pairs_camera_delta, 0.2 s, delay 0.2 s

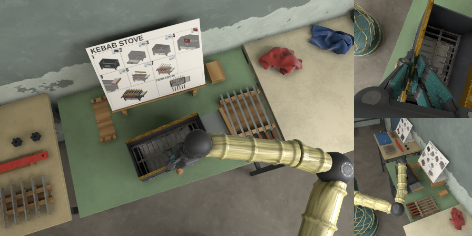R -9 170 1016, -31 40 86, -39 -88 26, 9. Base. Camera 1221, 0 -29 -96

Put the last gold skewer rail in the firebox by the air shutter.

position x=+0 y=+1 z=+8 rotation rx=-0.5 ry=+0.5 rz=-0.1 grip=-9 | base forward=+0 left=+0 turn_left=+0.0
